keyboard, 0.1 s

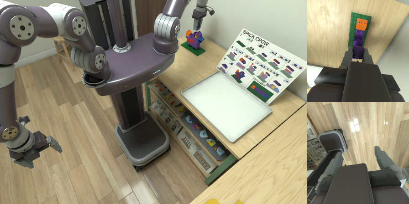R -418 629 222, 0 100 0, -83 0 -55, 94. L 310 683 1200, 0 100 0, 78 0 62, 31. Base. Camera 866, -1 80 60, 100 2 0

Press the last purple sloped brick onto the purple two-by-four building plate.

L> x31
